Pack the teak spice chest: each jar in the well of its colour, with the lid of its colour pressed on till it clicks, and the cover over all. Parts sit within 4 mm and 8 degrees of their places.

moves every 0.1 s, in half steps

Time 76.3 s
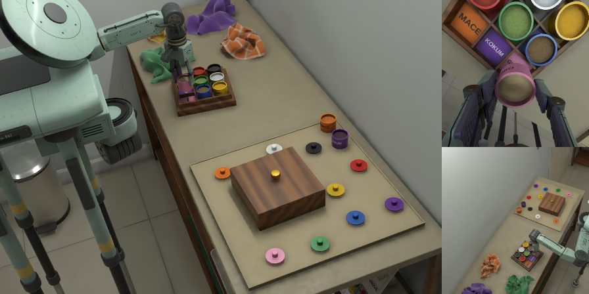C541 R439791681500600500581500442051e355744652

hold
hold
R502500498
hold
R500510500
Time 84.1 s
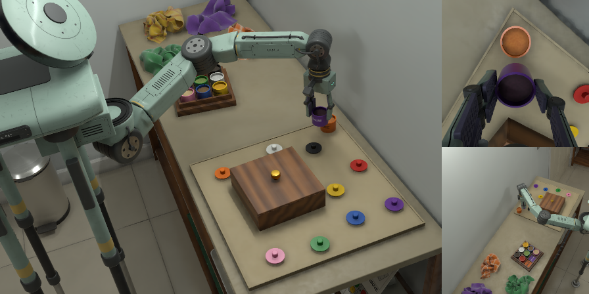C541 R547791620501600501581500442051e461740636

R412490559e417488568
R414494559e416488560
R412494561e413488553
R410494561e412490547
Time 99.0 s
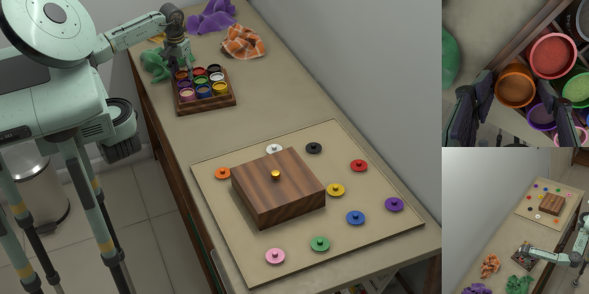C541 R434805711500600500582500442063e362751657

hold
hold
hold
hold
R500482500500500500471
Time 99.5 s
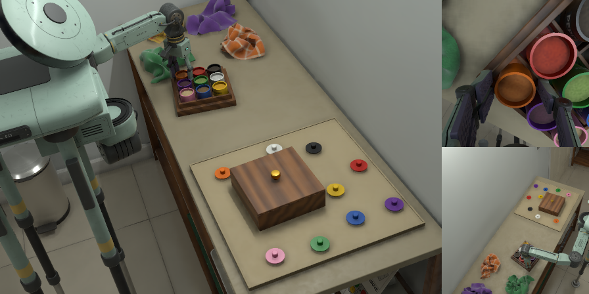C541 R434804711500600500582500442063e362751657

R503460496
R511436481e507466495
R520428461e505456491
R533442434e502464490
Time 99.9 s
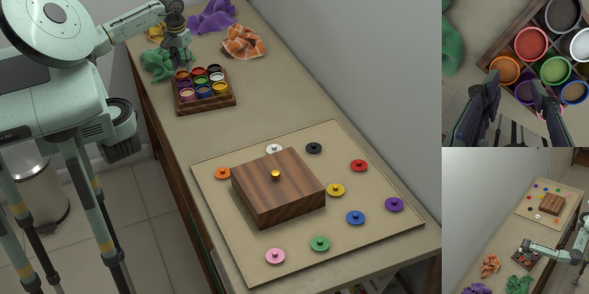C541 R437791704500600501582501442038e362744656

R542464413e499474492
R547482404e501480494
R550492402e507484497
R548500402e512486500
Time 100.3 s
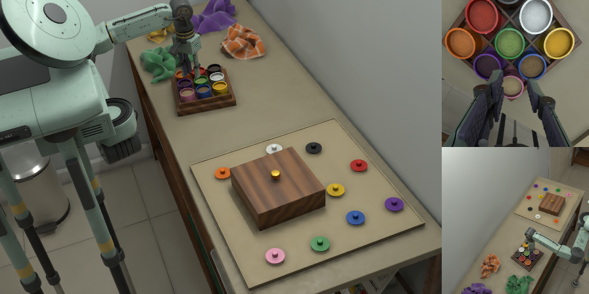C541 R448787684500600501582501442034e363739655

R550500401e518486503
R550500399e525486506
R550500401e531484507
R550500401e538480506
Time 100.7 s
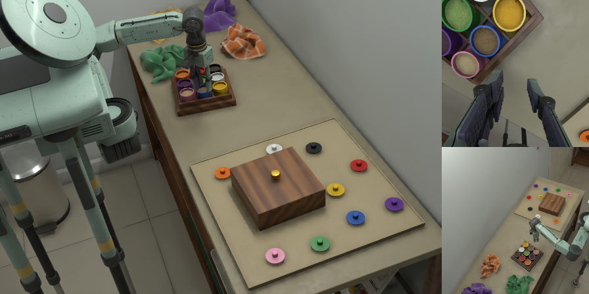C541 R458787662499600501582501442034e368736655

R552500401e545484509
R550500402e557510521
R550498402e563512522
R550500401e569494513
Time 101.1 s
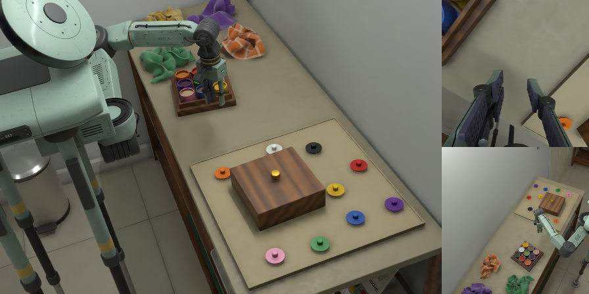C541 R469787640499600501582501442034e380735659

R550500401e577498512
R550500402e585508513
R550500402e588498506
R550498402e595502501
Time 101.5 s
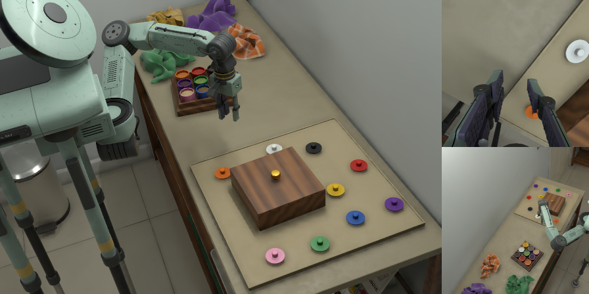C541 R480787618499600501582501442034e398734660

R548498402e602512498
R550500402
R550500402e605502478
R550498402e608510472
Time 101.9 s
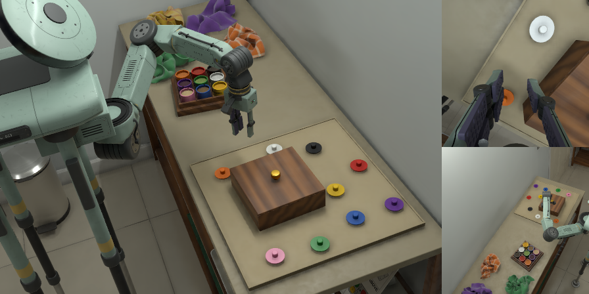C541 R490786600499600501582501442034e421734657

R550500401
R550500402
R550498402e595504450
R550498401e600518443
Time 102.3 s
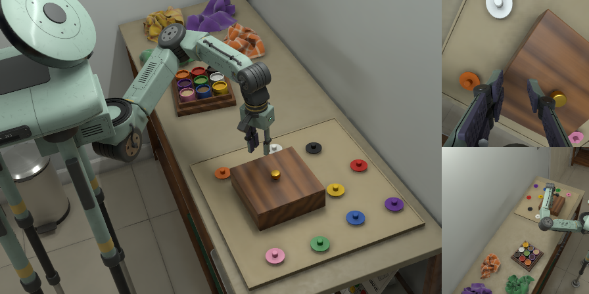C541 R502786575499600500582501442034e444734647

R550500402
R550500401
R550500402
R550500401e566492417
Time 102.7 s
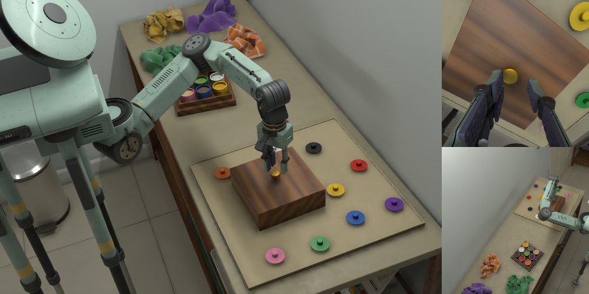C541 R513786553499600500582501442034e463735631

R550498402e558492414
R549498404e554498411
R549500404e549502408
R550502401e546506402
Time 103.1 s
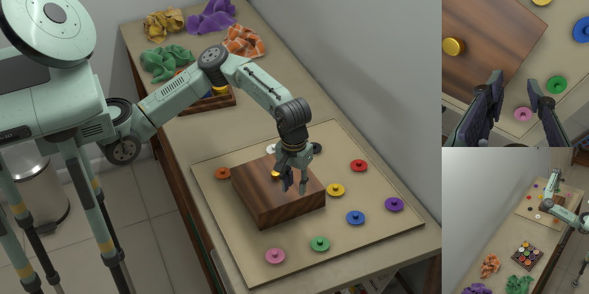C541 R523786532499600500582501442034e476735611

R550504402e540510399
R549514406e534518402
R548530410e527524405
R536556435e520532434
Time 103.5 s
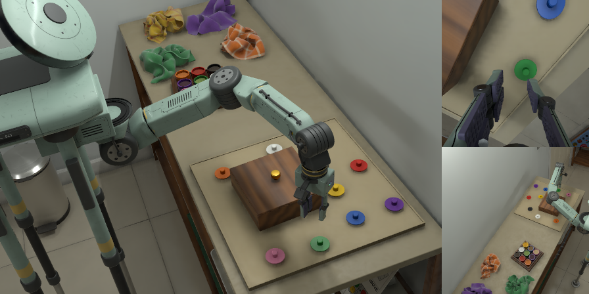C541 R533791511499600501582501442034e484739588

R522574461e515538466
R512566486
R505544497
R502520502
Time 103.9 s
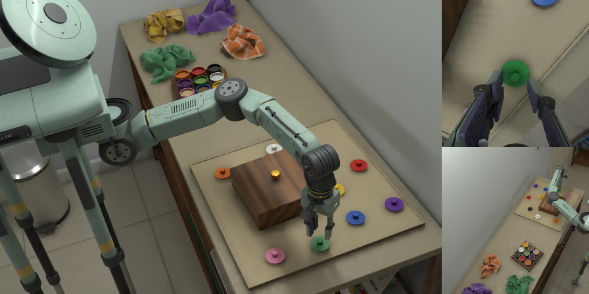C541 R535803508499600500582501442034e486745583

R500506502
hold
hold
R500510500
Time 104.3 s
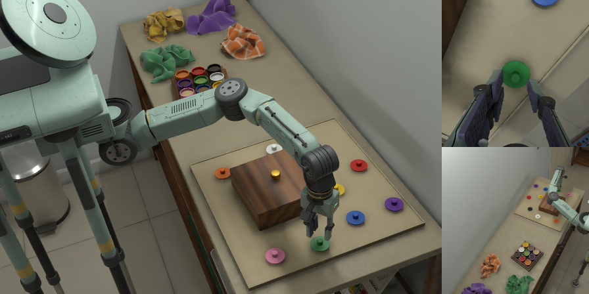C541 R535803508500600500582500442034e486746584

R498524500
R500532500
R500532500
R500526500
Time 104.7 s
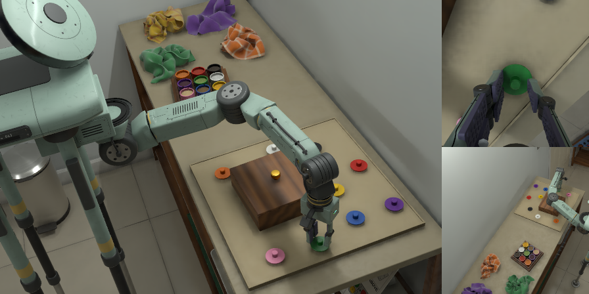C541 R535810508500600500582500442034e487749584

R500516502
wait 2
R500500500
hold
R500500500500500500467
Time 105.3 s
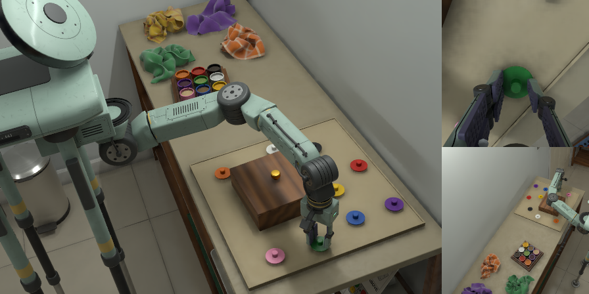C541 R535811508500600500582500442034e487750585

hold
hold
hold
hold
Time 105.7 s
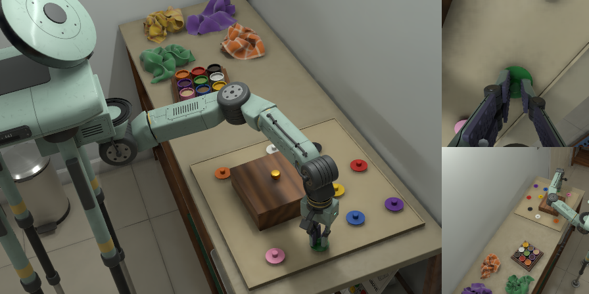C541 R535811508500600500582500442015e487750585

hold
hold
hold
R500496500
